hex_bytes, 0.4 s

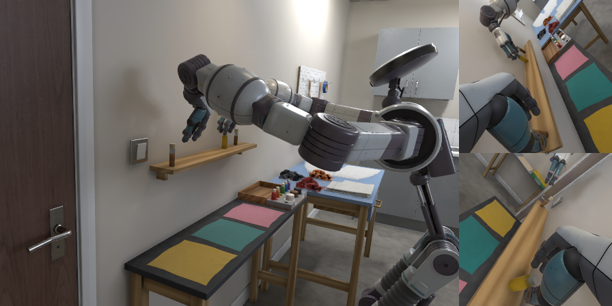R 2 213 1666, -26 95 16, -50 0 -87, 39, tips 22 28 153, 30 88 155, 6 88 155. L -125 181 1191, -35 93 11, -30 0 -95, 38, tips 21 -28 154, 30 -87 155, 6 -87 155. Base. Camera 1437, 1 19 98, 100 -6 0

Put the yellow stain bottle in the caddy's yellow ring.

833808922800800800A98800800800800800800800800800800800800800800800AD9800800800800800800800800800800800800
